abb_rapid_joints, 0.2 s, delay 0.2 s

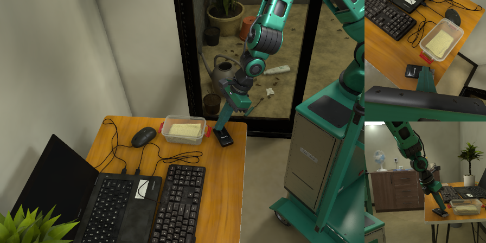R joints -25 38 61 127 32 -1 168, 460 482 42, 12 44 -89, 96 -26 0, 0. Camera -213 990 977, 61 -32 -73, -57 -81 -11
MoveAbsJ [-25.1,38.3,61.2,127.2,31.6,-0.6,167.7], vmax, fine, tool0;
g_MoveTo 0.0;

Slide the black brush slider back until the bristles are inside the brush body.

MoveAbsJ [-26.0,39.8,60.1,127.2,32.0,-2.3,167.5], vmax, fine, tool0;
g_MoveTo 0.2;
